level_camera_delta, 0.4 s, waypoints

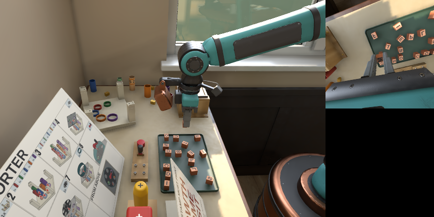R 94 478 631, 0 100 -1, -2 -1 -100, 19. Camera 572, 2 56 83, 100 -3 0

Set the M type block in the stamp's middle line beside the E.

R520470610500403500481
